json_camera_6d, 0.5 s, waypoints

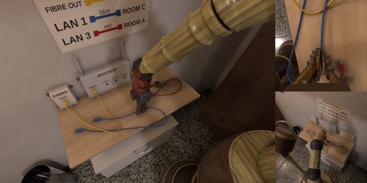R 10 96 688, -4 64 77, -43 -70 57, 3. Camera 624, -1 -62 -78
{"arm": {"position": [0.010, 0.096, 0.688], "rotation": [-0.902, 0.307, -0.304, -0.430, -0.704, 0.565], "gripper": 0.003}}

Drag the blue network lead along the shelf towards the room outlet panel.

{"arm": {"position": [0.021, 0.098, 0.692], "rotation": [-0.904, 0.307, -0.298, -0.426, -0.702, 0.571], "gripper": 0.000}}
